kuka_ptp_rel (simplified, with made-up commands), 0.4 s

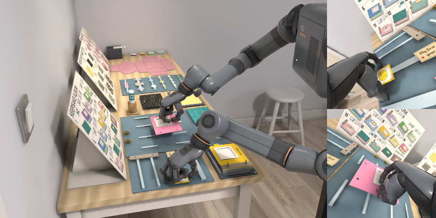R joints 28 45 -53 107 17 -64 62, 582 -130 54, 3 2 -100, 100 6 3, 0, tips 17 36 108, 25 54 110, 6 45 64, -13 42 57. L joints 7 23 -34 104 -10 -78 64, 537 183 5, 0 0 -100, -92 -39 0, 34, tips 17 -12 112, 27 -81 113, 6 -44 75, -13 -40 66. Torso joints 690. Base. Camera 515 1028 649, 7 -90 -42, -100 -6 -3

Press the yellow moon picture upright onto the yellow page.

L: PTP_REL {A1 0.01, A2 0.00, A3 0.01, A4 -0.10, A5 0.01, A6 0.08, A7 0.00}
L: GRIP(27.6)
L: SET_thumb({thumb_x 1.0, thumb_y -4.2, thumb_z -4.0})
L: SET_index({index_x 0.2, index_y 5.7, index_z -4.1})
